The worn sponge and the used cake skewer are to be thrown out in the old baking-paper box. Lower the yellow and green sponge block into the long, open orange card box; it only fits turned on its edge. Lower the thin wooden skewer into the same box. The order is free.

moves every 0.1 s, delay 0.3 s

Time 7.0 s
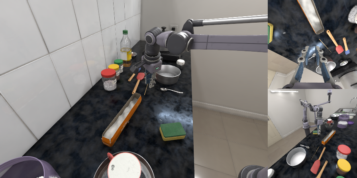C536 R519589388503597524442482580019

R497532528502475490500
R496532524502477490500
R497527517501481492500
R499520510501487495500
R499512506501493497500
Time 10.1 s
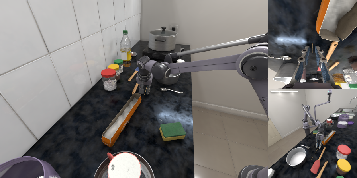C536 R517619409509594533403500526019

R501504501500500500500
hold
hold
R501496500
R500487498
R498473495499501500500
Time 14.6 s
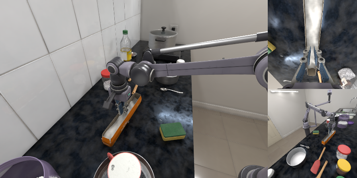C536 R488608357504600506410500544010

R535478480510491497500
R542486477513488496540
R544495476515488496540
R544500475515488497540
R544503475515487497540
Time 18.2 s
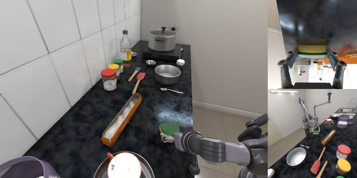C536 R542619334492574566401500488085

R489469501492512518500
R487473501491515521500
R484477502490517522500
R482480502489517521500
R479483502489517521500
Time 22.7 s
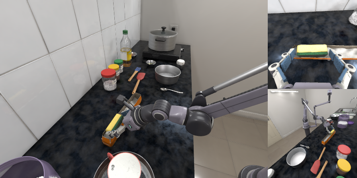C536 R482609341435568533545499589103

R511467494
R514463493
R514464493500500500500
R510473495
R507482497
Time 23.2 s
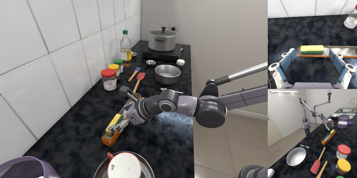C536 R486596339435568533545499589103

R503491499
R501497500
hold
hold
hold
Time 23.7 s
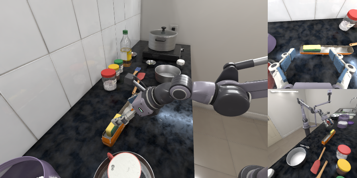C536 R490585337435568533545499589103

hold
hold
hold
hold
hold
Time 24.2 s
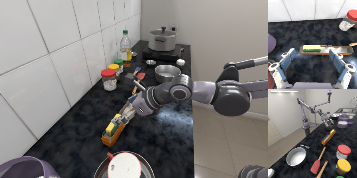C536 R490585337435568533545499589103

hold
hold
hold
hold
hold
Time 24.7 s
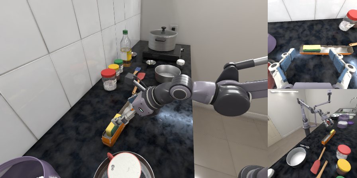C536 R490585337435568533545499589103

done
